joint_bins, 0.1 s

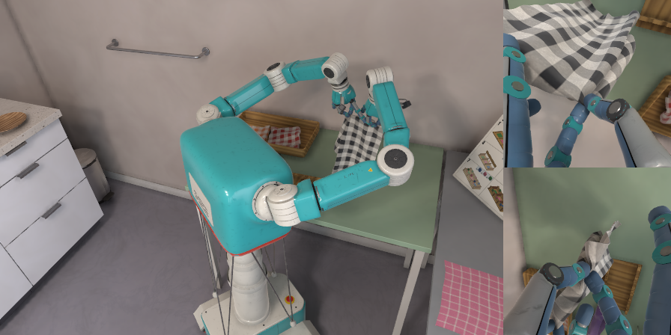R joints 98 44 -52 85 92 -99 -115, 524 -110 337, 26 20 -95, -97 6 -25, 0, tips 0 -5 123, 75 0 122, 0 5 121, -76 0 122. L joints 107 25 -54 78 83 -107 80, 489 -1 338, 32 -2 -95, -94 -11 -32, 0, tips 0 5 124, 81 0 120, 0 -5 124, -75 0 122. Torso joints 390. Base. Camera -340 -948 1095, 31 72 -62, 88 -46 -9

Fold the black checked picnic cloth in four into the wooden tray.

124 124 135 127 123 123 127 0 128 128 128 128 128 128 128 128 128 128 128 128 124 124 136 127 121 122 126 0 128 128 128 128 128 128 128 128 128 128 128 128 134 128 128 128
